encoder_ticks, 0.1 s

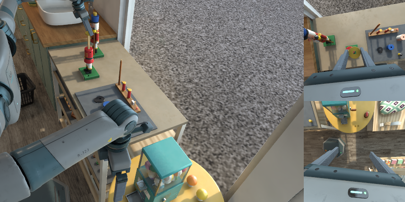R joints 3 116 7 117 118 -87 27, 408 -495 483, 0 0 -100, 0 -100 0, 128. L joints 107 90 -97 111 83 -82 33, 511 594 370, 34 6 -94, 20 -98 1, 48. Torso joints 896. Base. Camera 284 -872 1168, 35 66 -67, 93 -33 16
2084,3366,2130,3377,3388,1055,2356,128,3261,3074,950,3315,2993,1113,2423,48,896,0,0,2048

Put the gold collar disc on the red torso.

2083,3366,2130,3377,3387,1055,2356,128,3257,3081,964,3254,2999,1109,2355,38,896,0,0,2048
